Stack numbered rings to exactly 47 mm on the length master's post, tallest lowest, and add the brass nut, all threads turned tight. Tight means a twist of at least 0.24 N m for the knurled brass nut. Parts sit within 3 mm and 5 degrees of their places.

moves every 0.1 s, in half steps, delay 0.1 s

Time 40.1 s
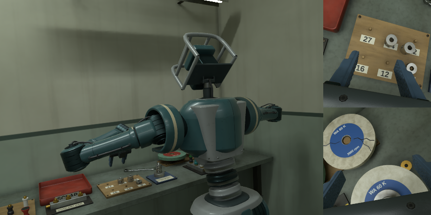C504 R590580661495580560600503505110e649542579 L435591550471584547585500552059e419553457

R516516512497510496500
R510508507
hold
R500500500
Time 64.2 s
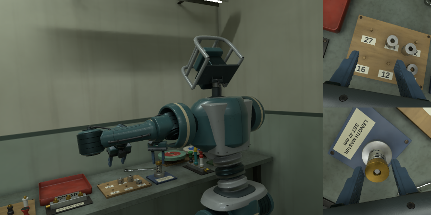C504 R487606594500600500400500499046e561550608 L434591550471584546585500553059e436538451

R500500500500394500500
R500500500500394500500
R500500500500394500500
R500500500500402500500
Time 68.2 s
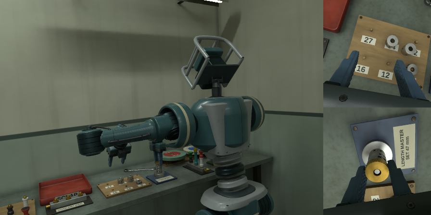C504 R488606594501600500549500413035e560567600 L434591550471584546585500553059e436539451

hold
R498498499499500502511
hold
R500500500500500500500
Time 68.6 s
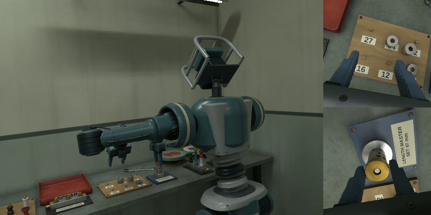C504 R487606594500600500549500413046e560567600 L434591550471584546585500553059e436539451

hold
hold
R500500500500472500500
R500500500500428500500
R500500500500402500500
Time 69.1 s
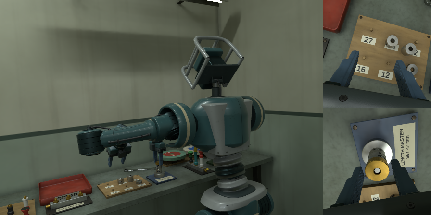C504 R487606594500600500569500428046e561566601 L434591550471584546585500553059e436539451

R502500501502396501500
R502502501502396501500
R500500500500394500500
R500500500500394500500
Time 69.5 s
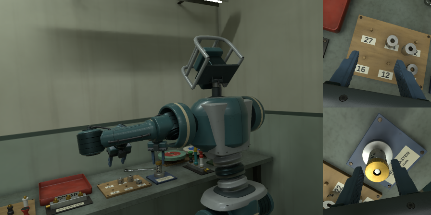C504 R488606594500600500600500499046e561561604 L435591550471584546585500553059e436539451

R500500500500392500500e500488504
R500500500500396500500
R500500500502394501500
R500500500502394501500
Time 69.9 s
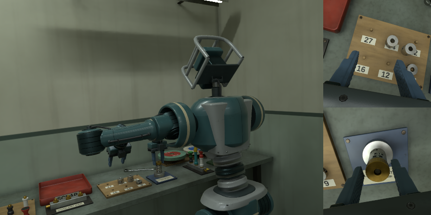C504 R488606594500600500570500572046e561558605 L434591550471584546585500553059e436538451

R500500500500394500500
R500500500500394500500
R500500500500396500500
R500500500502394501500
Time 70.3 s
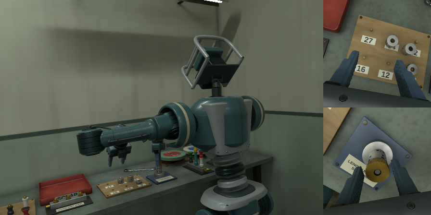C504 R487606594500600500496500600046e561554607 L434591550471584546585500553059e436538451

R500500500502394501500
R500498500500394500500
R500500500500394500500e499494502
R500500500500396500500
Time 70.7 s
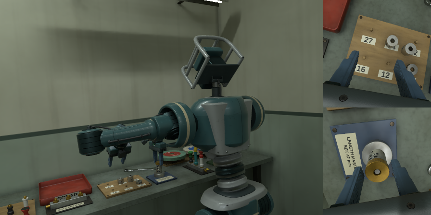C504 R487606594500600500426500567046e561552607 L435591550471584546585500553059e436538451

R500500500500394500500
R500500500500396500500
R500500500500396500500
R500500500502394501500
